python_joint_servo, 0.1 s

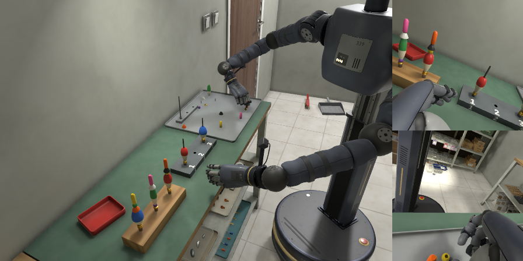R joints -28 65 10 92 105 -88 -97, 256 -447 39, -22 4 -97, -1 100 4, 11, tips 17 28 106, 18 65 107, 6 43 74, -10 40 66, -21 39 60. L joints 55 15 -57 40 121 -50 -19, 665 14 111, -30 -79 -54, -92 38 -4, 96, tips 15 12 123, 21 -106 124, 4 -106 125, -12 -107 122, -28 -104 102. Torso joints 804. Base. Camera 1077 660 755, -36 -76 -54, -89 46 -5
right.servo_j([-0.490, 1.142, 0.171, 1.601, 1.834, -1.535, -1.686])
right.gripper.move(0.011)
right.move_thumb(0.017, 0.028, 0.106)
right.move_index(0.018, 0.065, 0.107)
right.move_middle(0.006, 0.043, 0.074)
right.move_ring(-0.010, 0.040, 0.066)
right.move_little(-0.021, 0.039, 0.060)
left.servo_j([0.961, 0.266, -0.986, 0.694, 2.107, -0.865, -0.330])
left.gripper.move(0.096)
left.move_thumb(0.015, 0.012, 0.123)
left.move_index(0.021, -0.106, 0.124)
left.move_middle(0.004, -0.106, 0.125)
left.move_ring(-0.012, -0.107, 0.122)
left.move_little(-0.028, -0.104, 0.102)
torso.move(0.804)
base.move(0.000, 0.000, 0.000)

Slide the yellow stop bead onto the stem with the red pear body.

right.servo_j([-0.487, 1.142, 0.160, 1.600, 1.824, -1.532, -1.686])
right.move_index(0.018, 0.065, 0.108)
right.move_middle(0.006, 0.043, 0.075)
right.move_ring(-0.010, 0.039, 0.066)
left.servo_j([0.961, 0.267, -0.987, 0.695, 2.107, -0.865, -0.329])
